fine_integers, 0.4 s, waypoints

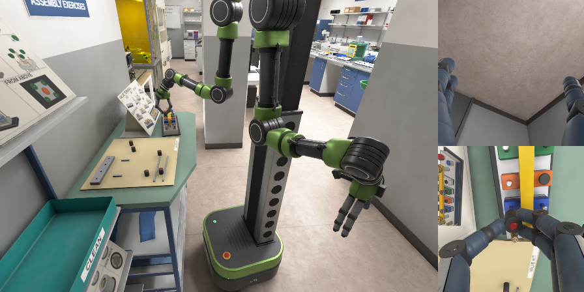R 397 -485 133, 1 0 -100, -100 5 -1, 12, tips 0 -14 144, 12 15 146, -12 14 146. L -59 576 169, -4 6 -100, -95 -33 2, 126, tips 0 75 145, 12 -74 147, -12 -74 147. Base. Camera 447 871 649, -26 -82 -51, -96 29 2
39673,-48480,13338,-21647,22697,-88,1190,0,-1443,14446,1152,1500,14647,-1151,1415,14635,-5930,57619,16945,-25370,18107,1088,12610,0,7518,14543,1152,-7408,14653,-1152,-7408,14653,0,0,0

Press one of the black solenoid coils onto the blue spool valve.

39788,-48374,12626,-21874,22933,195,0,0,-326,13973,1152,570,14263,-1151,490,14287,-5933,57615,16942,-25364,18103,1089,12610,0,7519,14542,1152,-7410,14652,-1151,-7410,14652,1,-4,0
